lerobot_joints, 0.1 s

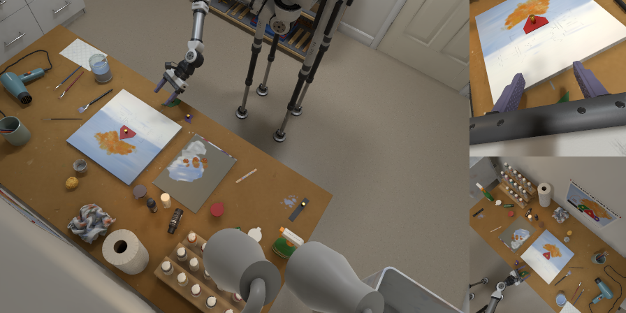R joints 81 105 -110 114 -147 42 88, 807 -262 855, 78 -24 -58, -30 -95 -1, 75. Torso joints 566. Base. Camera 1437 427 2065, -42 -19 -89, -56 83 9
{"j1.pos": 80.8, "j2.pos": 104.9, "j3.pos": -109.8, "j4.pos": 114.3, "j5.pos": -146.6, "j6.pos": 41.8, "j7.pos": 87.5, "grip.pos": 68, "t1.pos": 565.8, "forward.pos": 0.0, "left.pos": 0.0, "turn_left.pos": 0.0}

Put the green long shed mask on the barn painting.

{"j1.pos": 87.5, "j2.pos": 104.9, "j3.pos": -110.1, "j4.pos": 121.6, "j5.pos": -150.7, "j6.pos": 39.6, "j7.pos": 87.2, "grip.pos": 68, "t1.pos": 565.2, "forward.pos": 0.1, "left.pos": 0.0, "turn_left.pos": 0.0}
